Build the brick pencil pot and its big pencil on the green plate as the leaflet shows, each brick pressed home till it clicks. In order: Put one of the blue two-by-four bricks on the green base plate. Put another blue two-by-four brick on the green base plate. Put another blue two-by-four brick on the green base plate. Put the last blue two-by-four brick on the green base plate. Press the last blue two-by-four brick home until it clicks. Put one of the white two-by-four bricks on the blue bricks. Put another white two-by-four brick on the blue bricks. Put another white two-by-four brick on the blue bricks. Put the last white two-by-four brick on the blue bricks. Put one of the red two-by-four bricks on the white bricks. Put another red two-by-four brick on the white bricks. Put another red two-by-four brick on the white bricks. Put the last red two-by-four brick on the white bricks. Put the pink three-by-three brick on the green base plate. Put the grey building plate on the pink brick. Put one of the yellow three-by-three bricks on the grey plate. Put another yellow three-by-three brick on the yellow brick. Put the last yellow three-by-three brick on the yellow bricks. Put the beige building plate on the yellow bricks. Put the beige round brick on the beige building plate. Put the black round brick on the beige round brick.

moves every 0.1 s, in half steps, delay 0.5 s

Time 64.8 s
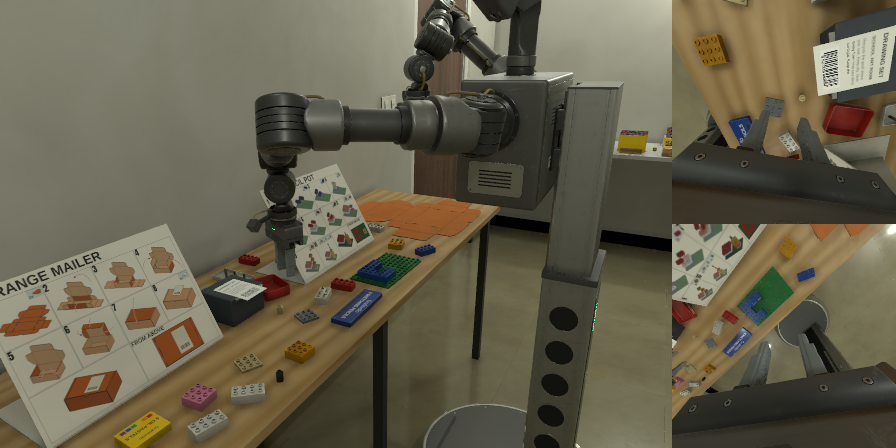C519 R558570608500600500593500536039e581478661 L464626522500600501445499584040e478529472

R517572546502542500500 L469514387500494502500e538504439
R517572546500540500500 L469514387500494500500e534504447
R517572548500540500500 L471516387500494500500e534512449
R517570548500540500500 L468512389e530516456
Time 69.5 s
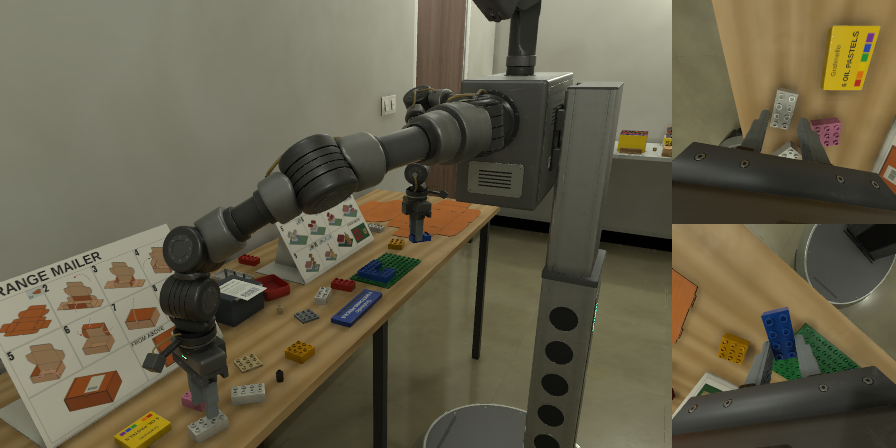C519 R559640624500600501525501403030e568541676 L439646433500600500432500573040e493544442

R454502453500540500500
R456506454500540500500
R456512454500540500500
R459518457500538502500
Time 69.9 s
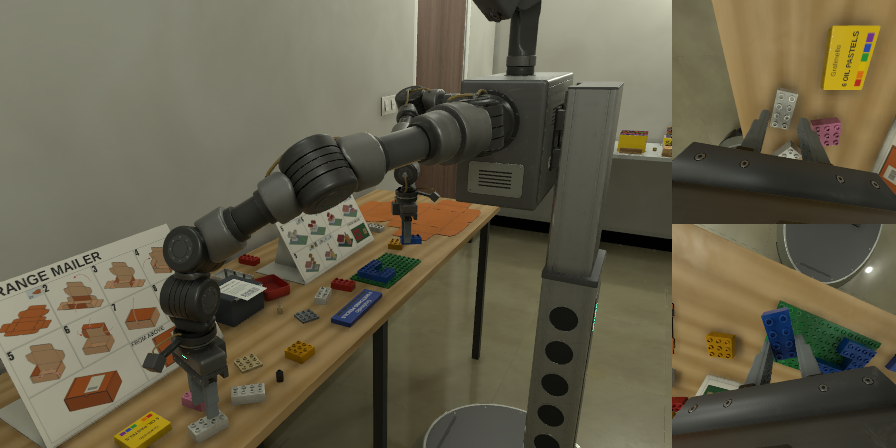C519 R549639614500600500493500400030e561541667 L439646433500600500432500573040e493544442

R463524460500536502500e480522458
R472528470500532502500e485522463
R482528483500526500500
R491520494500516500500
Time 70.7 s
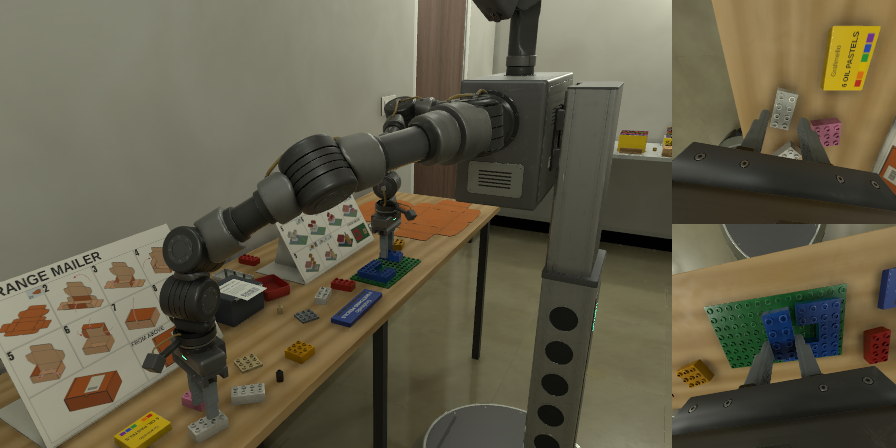C519 R534645599500600500448501415030e551548650 L439646433500600500432500573040e493544442

hold
R502502500
R502504500
R502512500
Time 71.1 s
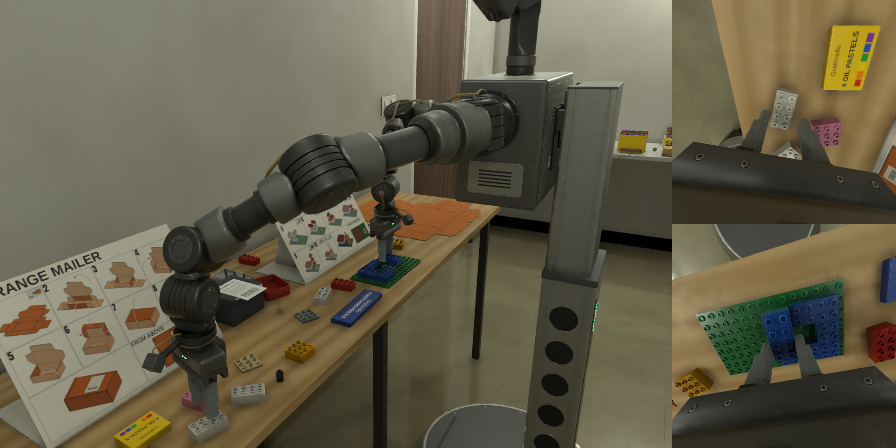C519 R534647599500600500445500416030e551549649 L439646433500600500432500573040e493544442

R502520500
R498524500
R496522499
R496518499
R498512500
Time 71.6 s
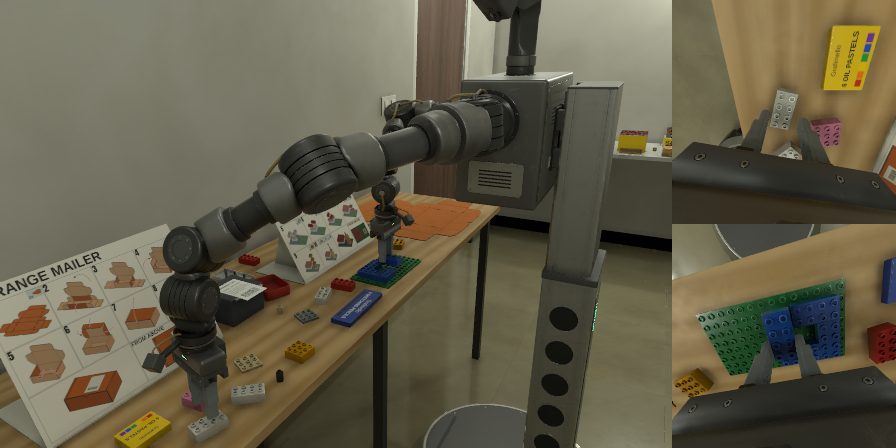C519 R534648599500600500445501416030e552550649 L439646433500600500432500573040e493544442

R500508500
R502508500
hold
hold
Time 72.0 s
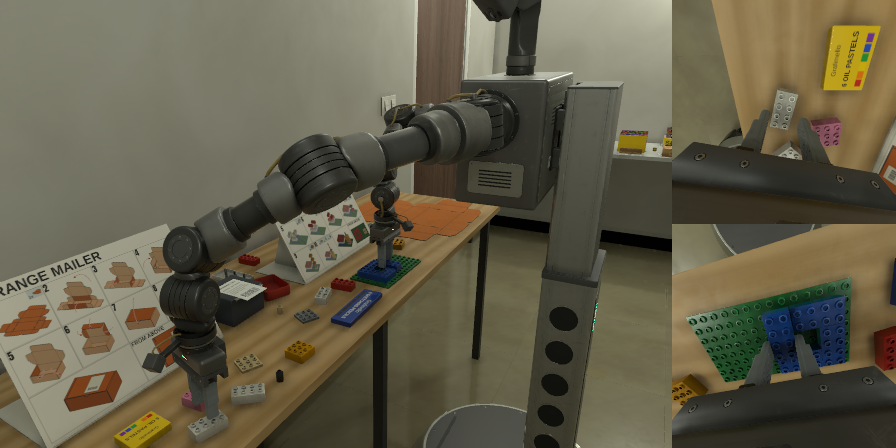C519 R534652599500600500446501416030e552553648 L439646433500600500432500573040e493544442

R501506502500500500511
hold
hold
R500500500
R500496500
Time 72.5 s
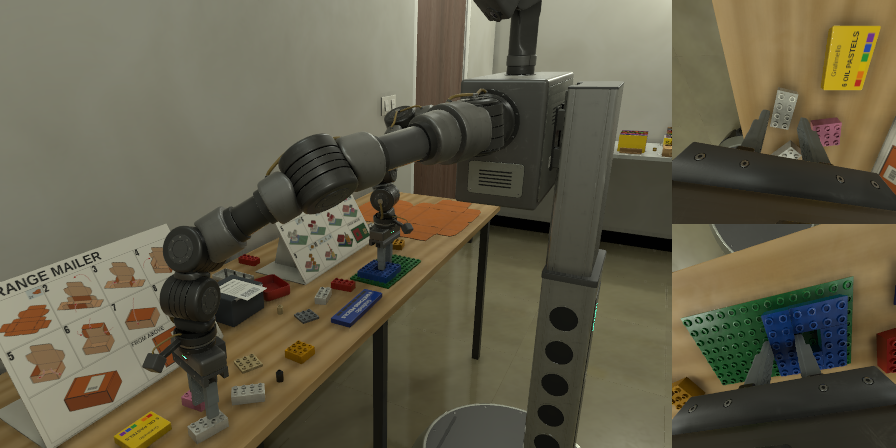C519 R534653599500600500445500416030e552554648 L439646433500600500432500573040e493544442

R500488500
R500478500
R500470500
R500466500
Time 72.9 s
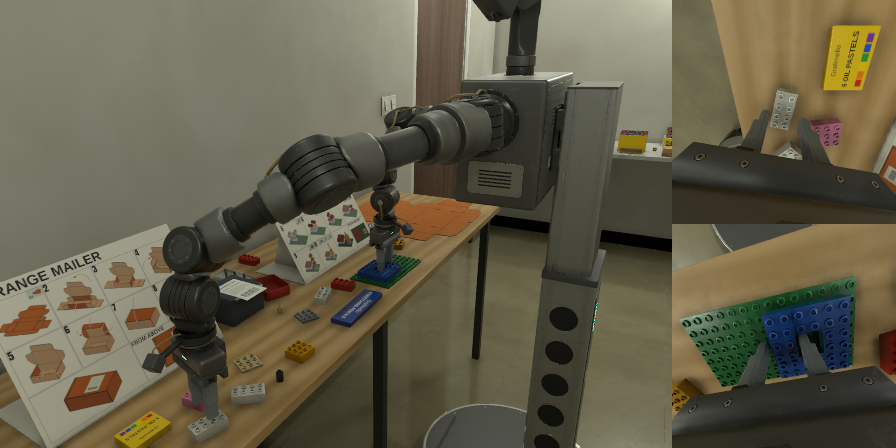C519 R534654599500600500445500416041e552555648 L439646433500600500432500573040e493544442

R500476500
hold
R502500500
hold
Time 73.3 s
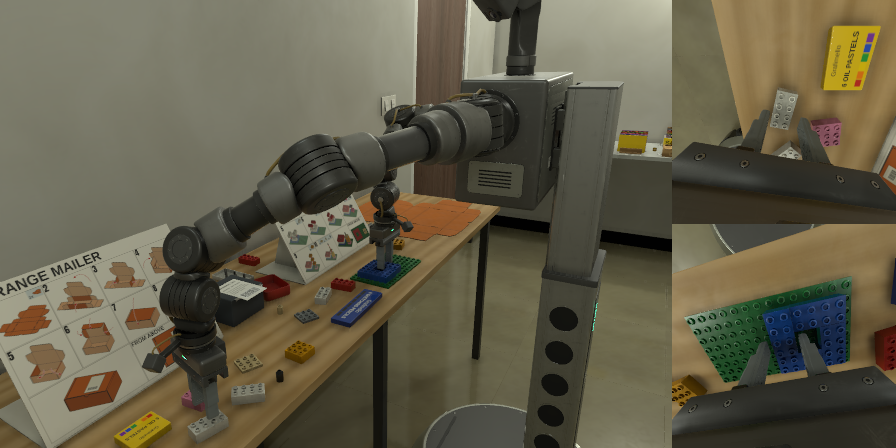C519 R534649599500600500445500416041e552552649 L439646433500600500432500573040e493544442

hold
R507500496500500500460
R515500491
R516502487
R513506491
R507510496
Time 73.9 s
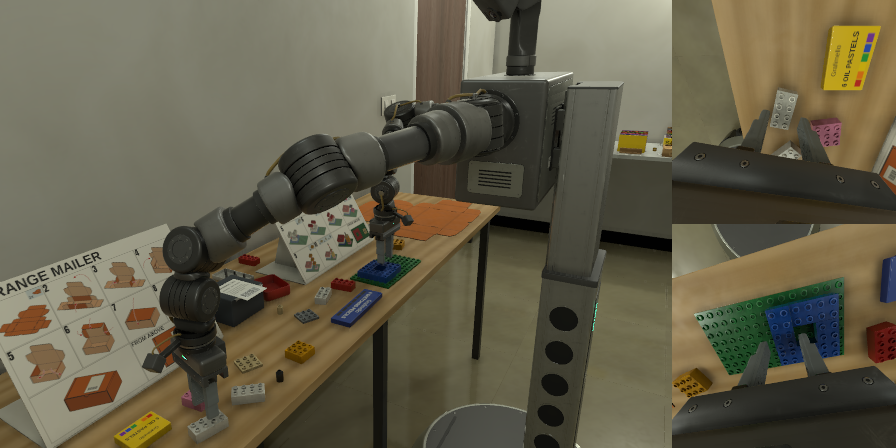C519 R534647599500600500445500416041e551550649 L439646433500600500432500573040e493544442

R504512499
R500518500
R500524500
R500528500
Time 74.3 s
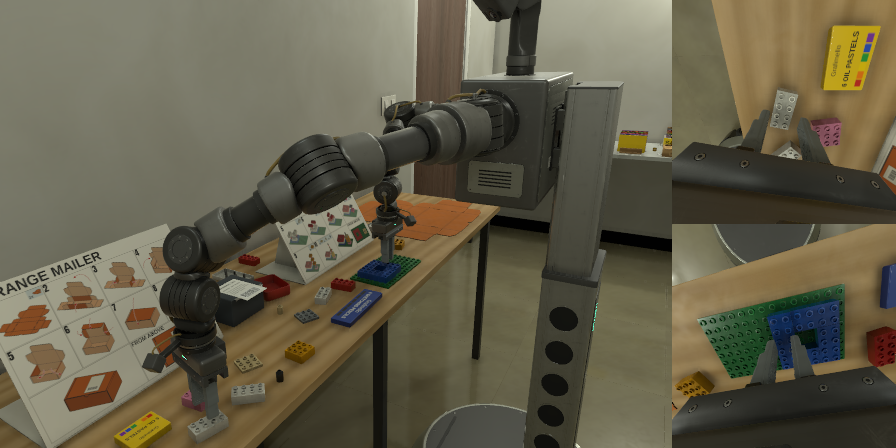C519 R536647597500600500446500416006e551551648 L439646433500600500432500573040e493544442

R500532500
L498502501
hold
R500516500
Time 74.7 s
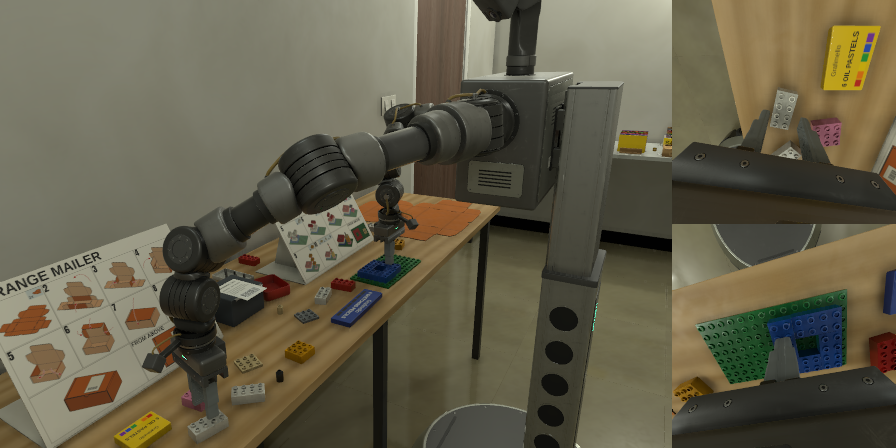C519 R537649597500600500445500416000e551553648 L439646433500600500432500573040e493544442

R500504500
R500502500
hold
hold
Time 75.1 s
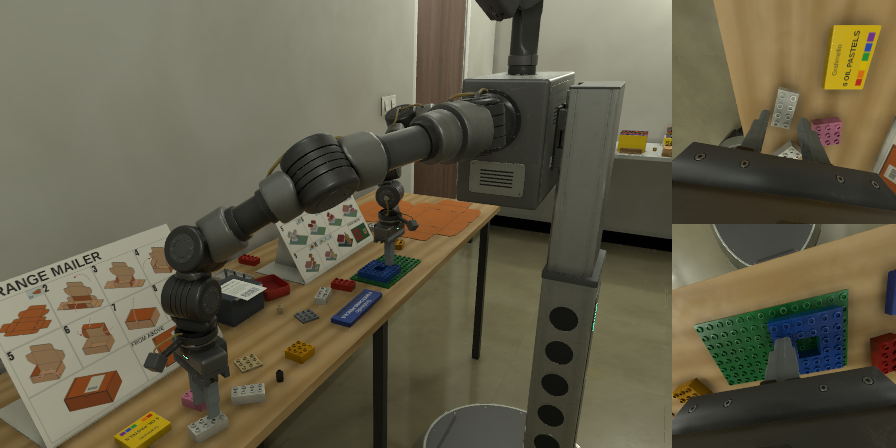C519 R537650597500600501445500416000e552553648 L440646433500600500432500573040e493544442

hold
hold
L500520500
L500538498
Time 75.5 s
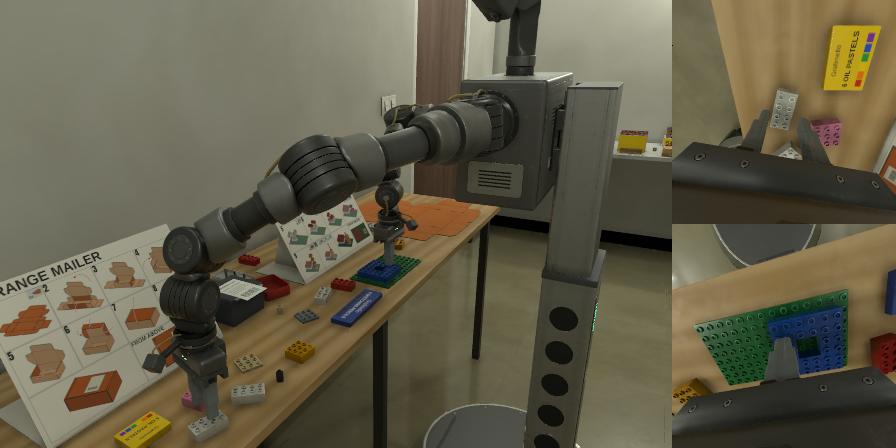C519 R537650597500600500445500416000e552553648 L439646433500600500432500573040e493544442

L500546498
L500540500
L500526500
hold
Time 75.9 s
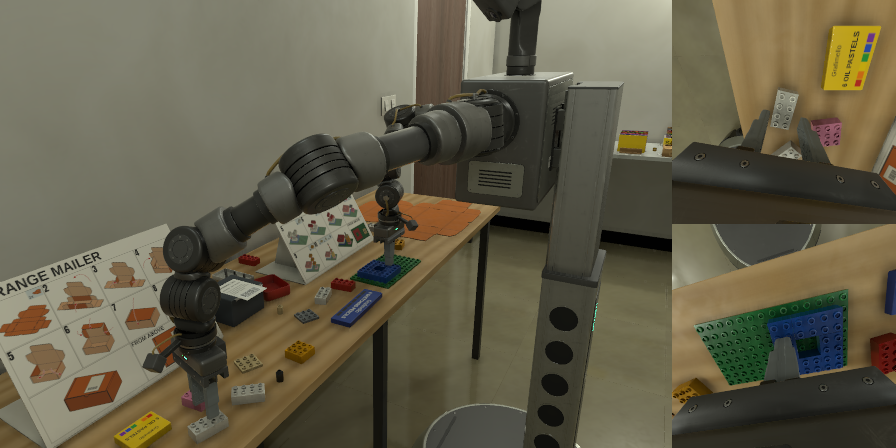C519 R537650597500600500445500416000e552553648 L439647433500600500432500573040e493544443

L500500502
hold
hold
R501482511500500500539 L500500500500498500460
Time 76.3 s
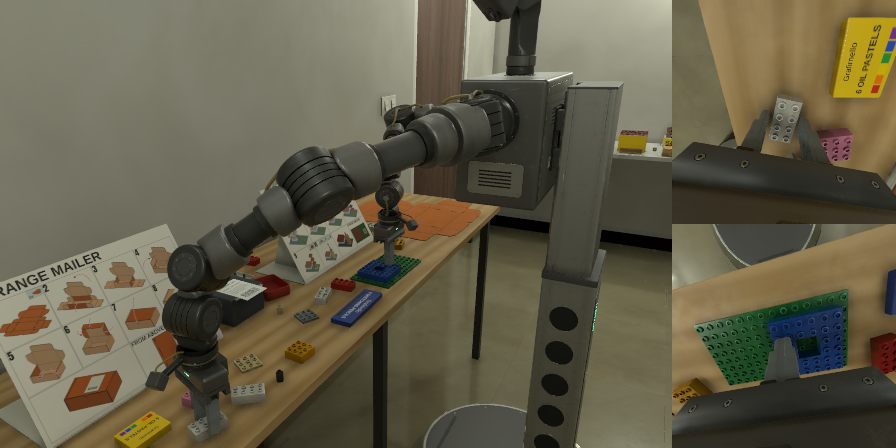C519 R537650597500600500445500416000e552553648 L440655432500600500432500573040e491550446

R499464527500502500500 L500496500
R498456557 L500474500
R497462586500502500500e531454572 L501450502
R497472609500502500500 L511432515
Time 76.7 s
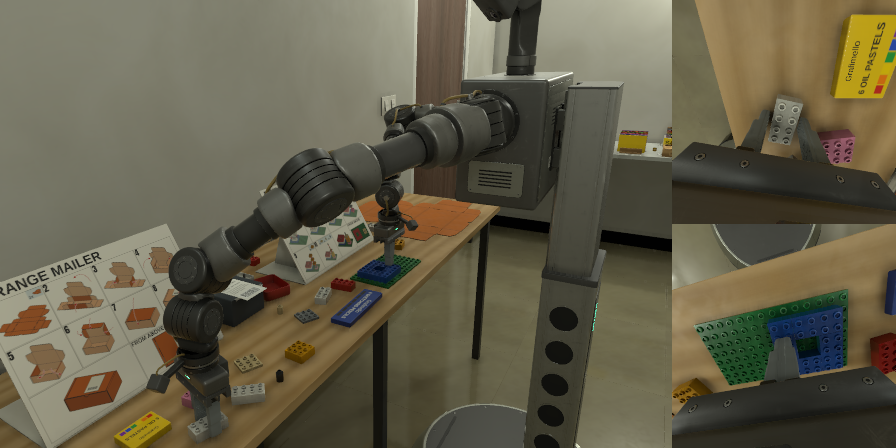C519 R537650597500600500445500416000e552553648 L440655433500600500432500573040e491550446

R498480615498504500500 L521430532500498500500
R497484617 L539450559500496500500
R495488616500504500500 L553476584500496498500
R495492616 L560494598500496498500
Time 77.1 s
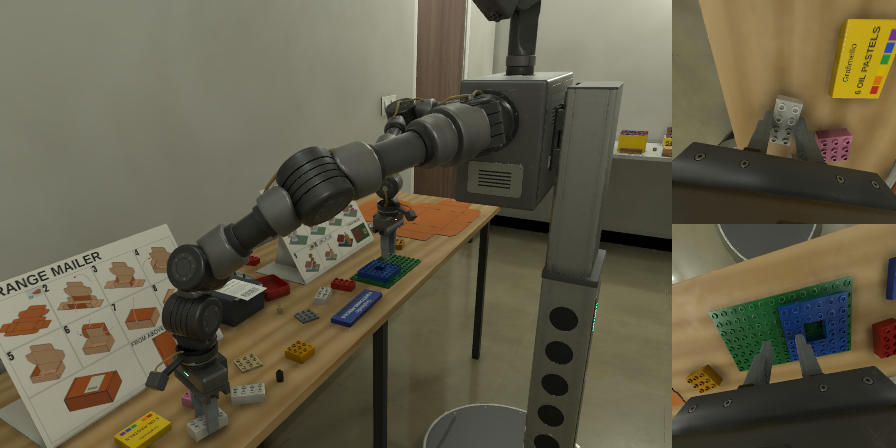C519 R536643607500600501445500417039e555546657 L439651433500600500431500573030e492547444

R496494614500504500500 L561498602500496500500
R495496616e550484548 L563500602500496500500
R495498616502504500500e544480538 L563500602500496498500
R495502616e539486533 L563500601502496499500
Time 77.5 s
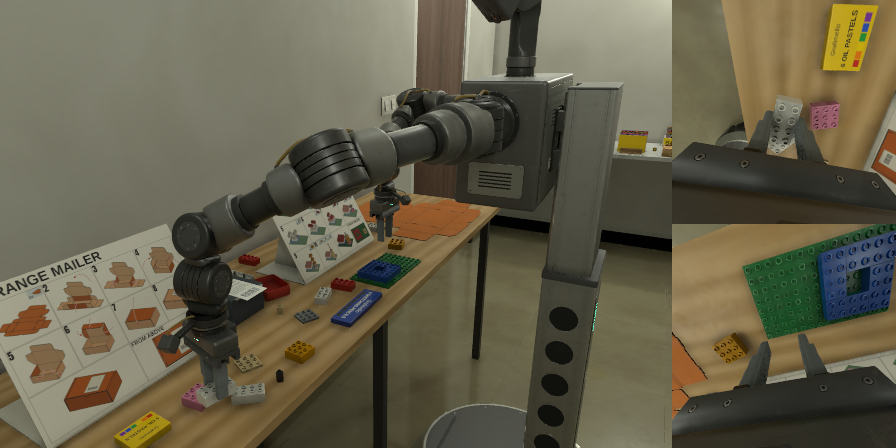C519 R535639633500600500442500418039e567541674 L448640446500600500430500571030e499540435

R495504616500502500500e538496530 L561502600502496499500
R496508614500502500500 L561502600500496498500
R493508616500504500500 L560500604500496498500
R497518611 L563502602500496500500
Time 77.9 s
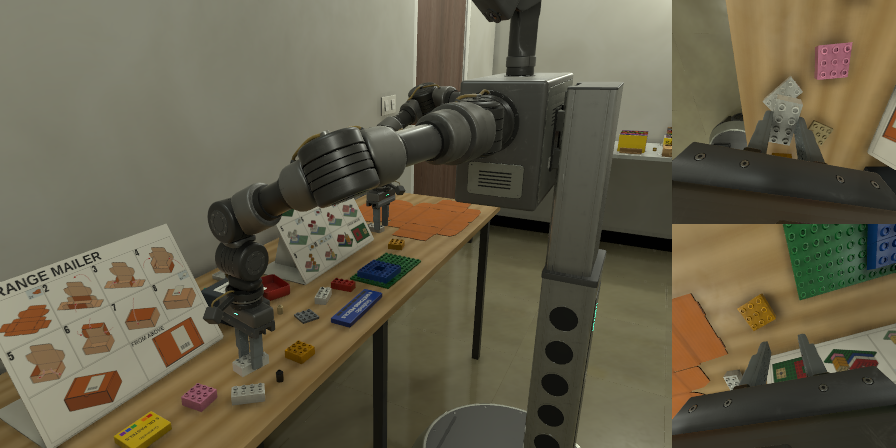C519 R535638654500600500441500420039e577537684 L459640464499600499428500569030e500539433

R495522600502504500500 L563502601500494500500
R497528576 L561502600e452506568
R498530549 L561502600502496499500e451506580
R498520522 L561502600500496498500e448506590
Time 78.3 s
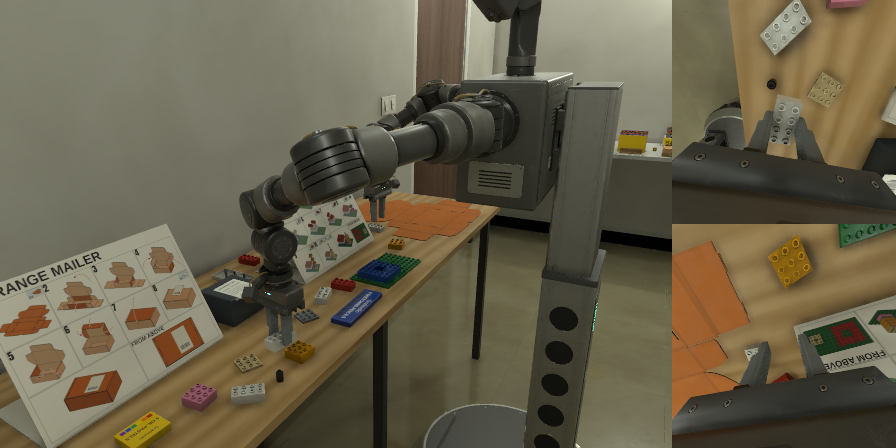C519 R534639677500600500439500421039e584537689 L471640484500600500426500567030e496540438

L563502601500496498500
L561502600500496500500
L561502600500494500500
L563502601
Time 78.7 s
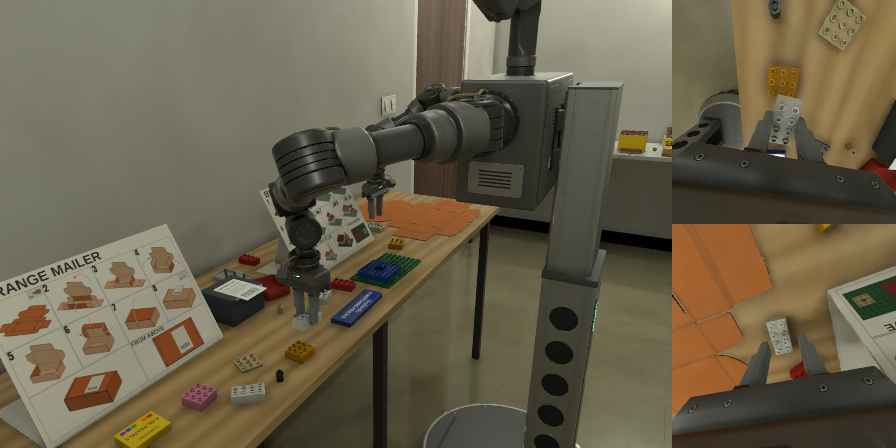C519 R533645693500600500438500422039e584541689 L484641504499600500424500565030e486541452

L561502600500496498500
L561502600500496500500e486512637
L561504600500494500500e497510642
L563504602e506502646
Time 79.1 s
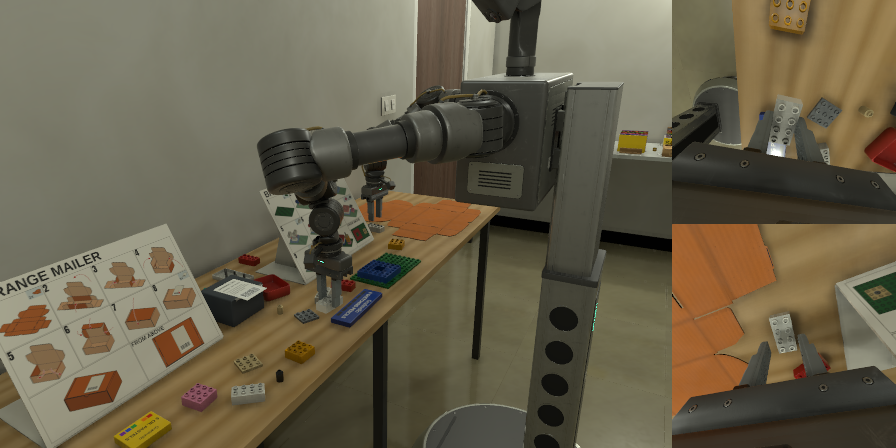C519 R533646694500600500438501422039e584542689 L496641525500600500422500562030e477545474

R502502500 L561504600502496499500e520494641
L561504600502496500500e526494634
L561504600500496500500
L561506600500496500500
